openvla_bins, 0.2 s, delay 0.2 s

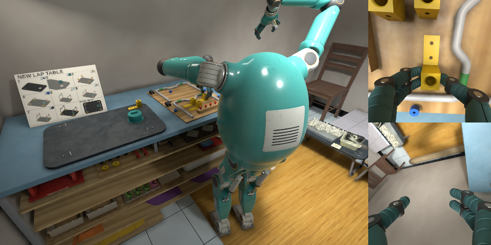R 474 -521 1139, 21 27 94, -93 36 10, 69, tips 0 -44 145, 12 43 147, -12 43 147. L 148 -191 1358, 1 85 53, -57 -44 70, 27, tips 0 23 145, 12 -20 147, -12 -20 147. Base. Camera 1466, -1 -84 -54

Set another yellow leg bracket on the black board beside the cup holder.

128 128 128 128 128 128 141 128 128 128 128 128 128 128 128 128 128 127 127 128 128 128 18 128 128 128 128 128 128 128 128 128 128 128 128
